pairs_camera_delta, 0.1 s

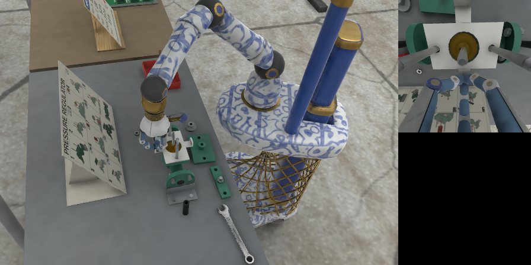R -143 44 1177, -7 65 75, -26 72 -65, 2, tips 0 -9 145, 6 1 146, -10 5 147. Base. Camera 1063, 7 -65 -76

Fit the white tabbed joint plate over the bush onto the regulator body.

position x=+0 y=-1 z=-1 rotation rx=+0.0 ry=+0.0 rz=-0.1 grip=+1 thumb thumb_x=+0 thumb_y=-1 thumb_z=+0 index index_x=+1 index_y=+1 index_z=+0 middle middle_x=-1 middle_y=+0 middle_z=+0 | base forward=+0 left=+0 turn_left=+0.0
